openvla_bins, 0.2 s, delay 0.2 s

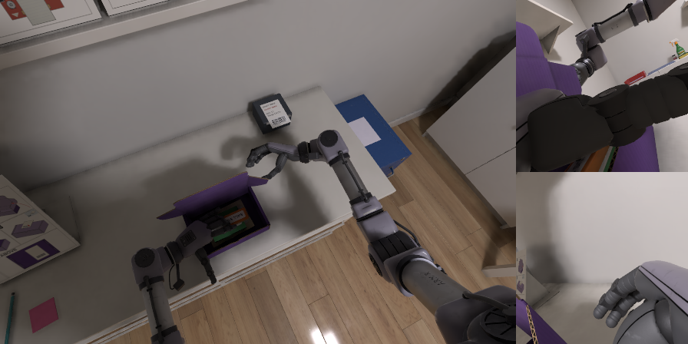R -1 -3 768, -68 71 19, -69 -70 18, 46, tips 14 18 124, 23 79 126, 5 79 125, -14 79 122, -35 79 109. L -114 201 793, 54 10 83, -58 76 29, 79, tips 121 2 41, 25 -100 126, 5 -83 125, -14 -82 121, -41 -109 98. Base. Camera 1662, 0 -42 -91

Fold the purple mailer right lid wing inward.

117 136 124 116 129 115 135 128 128 128 128 128 128 128 128 128 128 128 128 128 128 128 128 128 128 128 128 128 203 128 128 128 128 128 128 128 128 128 128 128 128 128 128 128 128 128 128
